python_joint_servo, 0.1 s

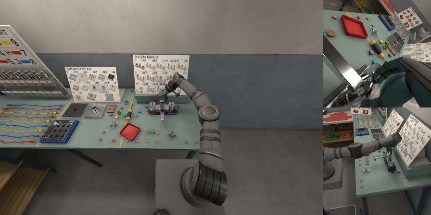R joints 21 81 79 50 -41 74 -74, 584 156 923, 1 0 -100, -9 100 0, 42, tips 12 12 104, 20 67 105, 6 67 106. Torso joints 559. Base. Head 0 50. Camera 18 159 1527, 64 0 -77, 0 -100 0
arm.servo_j([0.372, 1.411, 1.380, 0.871, -0.715, 1.300, -1.289])
arm.gripper.move(0.042)
arm.move_thumb(0.012, 0.012, 0.104)
arm.move_index(0.020, 0.067, 0.105)
arm.move_middle(0.006, 0.067, 0.106)
torso.move(0.559)
base.move(0.000, 0.000, 0.000)
head.move(-0.001, 0.873)

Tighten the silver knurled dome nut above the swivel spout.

arm.servo_j([0.324, 1.430, 1.383, 0.782, -0.705, 1.381, -1.374])
